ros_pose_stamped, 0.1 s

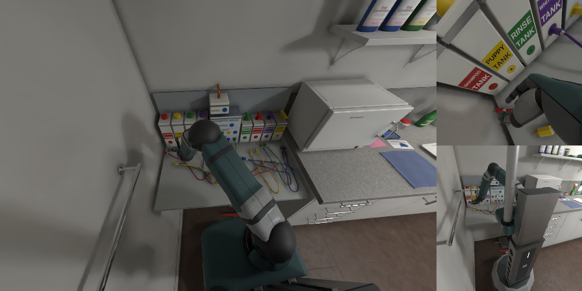R 660 362 922, 39 86 -34, 60 -52 -61, 12, tips 15 28 124, 15 67 126, 6 44 74. Base. Head -10 49. Camera 17 160 1661, 64 -11 -76, -17 -99 0
pose: {position: {x: 0.6597, y: 0.3625, z: 0.9216}, orientation: {x: -0.799, y: -0.179, z: -0.345, w: 0.458}}
gripper: {position: 0.0125}
thumb: {thumb_x: 0.0149, thumb_y: 0.0277, thumb_z: 0.1243}
index: {index_x: 0.0148, index_y: 0.0668, index_z: 0.1258}
middle: {middle_x: 0.0063, middle_y: 0.0436, middle_z: 0.0743}
base: {forward: 0.0000, left: 0.0000, turn_left: 0.000}
head: {pan: -0.169, tilt: 0.861}

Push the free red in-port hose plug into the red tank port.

pose: {position: {x: 0.6630, y: 0.3637, z: 0.9241}, orientation: {x: -0.793, y: -0.300, z: -0.343, w: 0.404}}
gripper: {position: 0.0127}
thumb: {thumb_x: 0.0148, thumb_y: 0.0277, thumb_z: 0.1251}
index: {index_x: 0.0146, index_y: 0.0670, index_z: 0.1258}
middle: {middle_x: 0.0062, middle_y: 0.0437, middle_z: 0.0747}
head: {pan: -0.171, tilt: 0.861}
